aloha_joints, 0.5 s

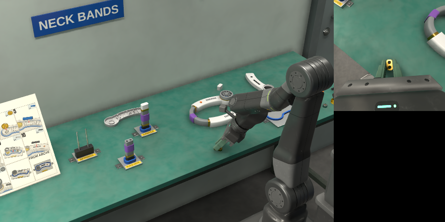R joints -2 7 117 37 34 -65, 407 37 820, 42 35 -84, 64 -76 0, 17. Torso joints 271. Base. Camera -733 936 1974, 71 -42 -57, -51 -86 0
[-0.039, 0.126, 2.043, 0.644, 0.597, -1.133, 0.16, 0.271, 0.000, 0.000, 0.000]

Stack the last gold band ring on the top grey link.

[-0.070, 0.072, 1.996, 0.571, 0.688, -1.050, 0.00, 0.271, 0.000, 0.000, 0.000]
